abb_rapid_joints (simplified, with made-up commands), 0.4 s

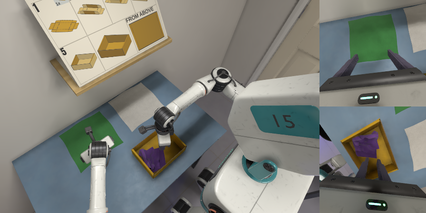R joints 97 4 -90 89 -83 90 35, 401 57 99, 0 0 -100, 77 -64 0, 32. L joints 75 51 -72 93 -115 74 35, 617 282 76, 47 -5 -88, -11 -99 0, 115. Torso joints 292. Base. Camera 183 332 969, 36 -41 -84, -73 -69 2
T_ROB_R: MoveAbsJ [96.9,3.7,-90.2,89.3,-83.1,90.2,35.2], v10, fine, tool0;
T_ROB_R: g_MoveTo 31.8;
T_ROB_L: MoveAbsJ [75.3,51.2,-71.6,93.1,-114.7,73.8,34.9], v10, fine, tool0;
T_ROB_L: g_MoveTo 114.7;
Set_torso [291.6];
Set_base [0.0,0.0,0.0];

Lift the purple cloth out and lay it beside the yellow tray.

T_ROB_R: MoveAbsJ [96.3,3.5,-90.8,89.7,-83.8,89.4,35.7], v20, fine, tool0;
Set_base [-0.2,0.0,0.0];
